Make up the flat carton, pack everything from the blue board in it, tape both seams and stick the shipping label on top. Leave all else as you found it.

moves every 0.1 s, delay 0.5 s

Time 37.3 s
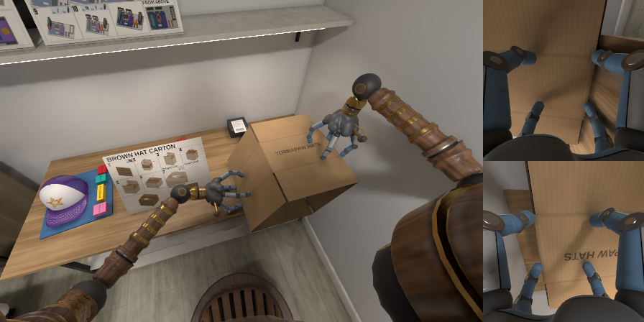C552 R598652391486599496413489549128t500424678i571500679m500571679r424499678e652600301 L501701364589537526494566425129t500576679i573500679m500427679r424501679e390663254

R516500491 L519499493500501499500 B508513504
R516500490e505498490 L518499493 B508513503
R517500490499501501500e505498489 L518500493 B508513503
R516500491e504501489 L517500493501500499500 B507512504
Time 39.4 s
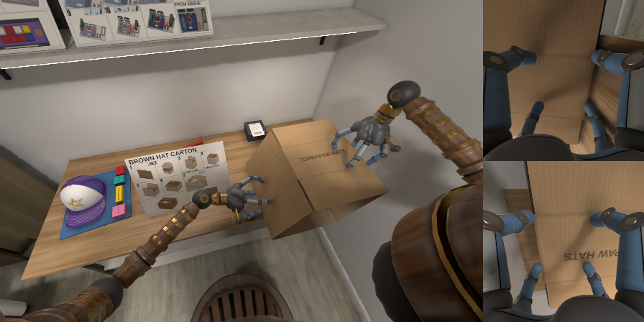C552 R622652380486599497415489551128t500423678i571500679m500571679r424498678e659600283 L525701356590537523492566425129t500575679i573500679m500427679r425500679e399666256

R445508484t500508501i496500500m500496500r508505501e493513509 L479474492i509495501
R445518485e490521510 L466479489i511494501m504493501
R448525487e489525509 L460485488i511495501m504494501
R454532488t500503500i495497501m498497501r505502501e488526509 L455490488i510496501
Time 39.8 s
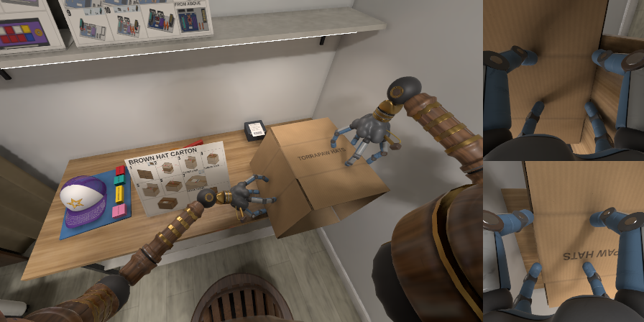C552 R617648379487599497415490552131t500421678i572500679m500571679r423496678e660595284 L531699357591534523493567426129t500576679i570503678m499428679r424501679e404668258

R460537489500500500500i494495501m496496501r502501500e488525508 L452493487i506498500m500499500
R467539490t500499500i492493502m494494501r500501500e488523508 L450495487m499502500
R476536492501500496500t500498500i493490502m490495501r497500500e489518508 L454497488i498501500
R489516496i496494501m494497501 L477497493500501497500i497501500
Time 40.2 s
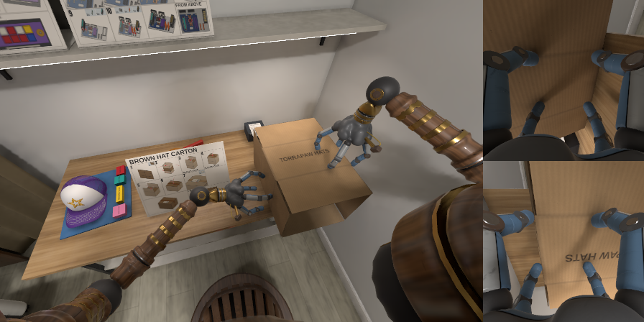C552 R597646374487599497415490552129t500424679i573503678m502572678r424498678e660595289 L523689356592531523496568426129t500575679i571501678m499426679r426500679e397666255

R506494500i499495501m496499501 L502497500501501495500i496501500
R522481503501500498500m499500500 L525497507502500493500i497501500
R532475506i501500500m501501500r499500500 L538498511502500492500
R536476509i501502499 L545498513502500492500
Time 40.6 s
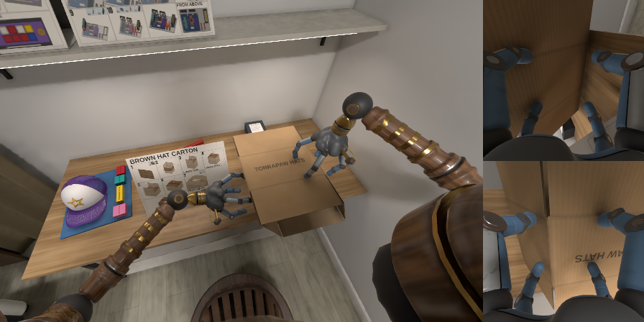C552 R578657370481598496416486552130t500427679i577504678m505577678r428500679e655606292 L502686351592532524496567426132t500575679i579498679m501424679r426500679e383661245

R539479510e509481494 L545498514502500492500
R539483510e509482493 L545498514503499492500
R538486509i501502500 L544497513503499492500m500499500
R532491507 L536498510502499494500
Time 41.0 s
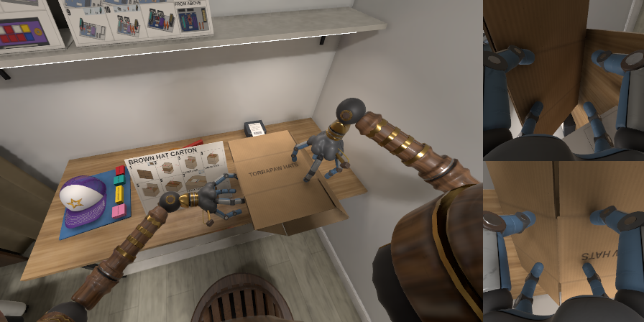C552 R579658369484599497415488551129t500425679i574498680m498574679r426500679e655605291 L501685350594525524500569427130t500575679i575499679m501425679r425500679e385662242

R526495506 L527499507501499495500
R522498505i501501501m501501500 L522498507501499496500m499500500
R520500505500500502500 L519498506501499497500e523502507
R518504505497500512500 L514499503500499498500
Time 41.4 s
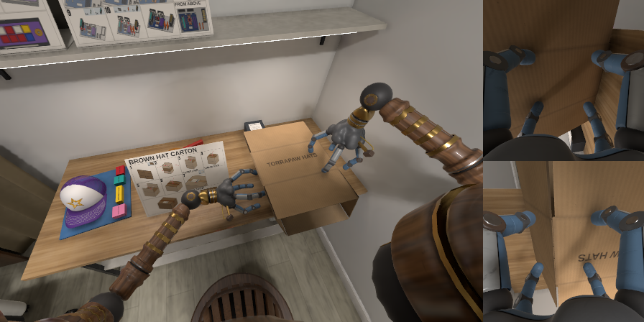C552 R596649373484599496415488551130t500425679i574499678m499574679r425500679e659597287 L521684357596512524509570430130t500575679i575500679m500426679r425500679e405670247

R513508504495500522500 L506500501500499499500
R503508502493500527500e491524502 L493499498
R491505499493500526500e490522505 L482498494
R483500496495500520500 L475498492e484499493
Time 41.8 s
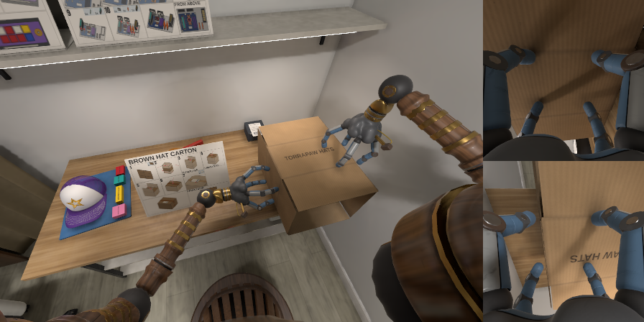C552 R609646377484599496415488551130t500425679i574500679m500574679r425500679e660594285 L534683361597503524515571431130t500575679i575500679m500425679r425500679e420673250

R478497494496500515500i500499500 L472499491e465494500
R476496494497500513500r501501501 L470500491e460491502
R474496493496500514500 L469500490e468492498
R468496492495500519500r502502500 L460499488e470493490
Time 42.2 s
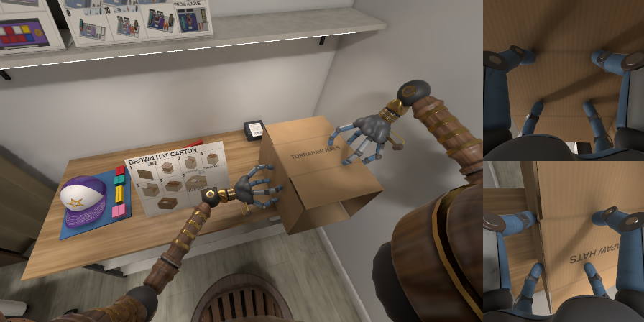C552 R613648378456589489422467553130t500425679i575501679m500575679r425499679e658602284 L537683362597501524516571431130t500575679i575500679m500425679r426500679e424674250

R462496491494500525500 L451499486e469492484
R463497491493499528500 L449499485e471492483
R467499492492499529500 L453499486e474491486
R475507494492500529500 L461499489e475490492
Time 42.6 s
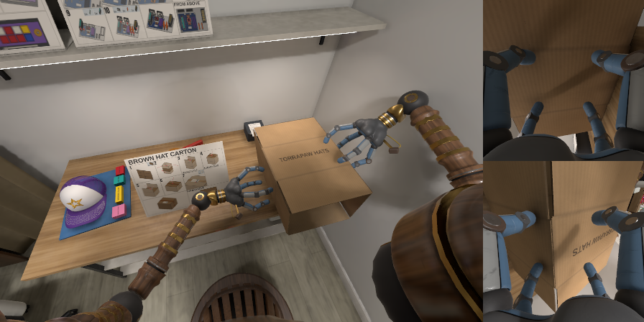C552 R604647377434573484433451555130t500425679i575500679m500575679r424499679e654610284 L526683359597501525517571431130t500575679i574500679m500425679r426500679e412672248

R484518497493500527500 L470500492e482492495
R494536500494500521500r500499500 L484499495
R502551501496500514500 L495499498
R503556500r499499500e481510519
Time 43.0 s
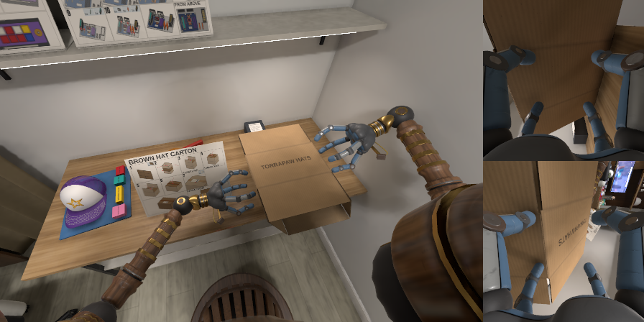C552 R589645374413545479452436560130t500425679i575500679m500575679r426501679e647623285 L506683354597501525517571431130t500575679i574500679m500425679r426500679e397668241

R498556499e486504519 Li503498500m502499500
R492554499t500483502r490495501e485505517 Li506496501m505497500
R486552498t500468505r481489503e485509515 L506498500i508495501m506496501
R498498501500500500500t500454508r472481504 L499500501500500500500i510495501 B500500500
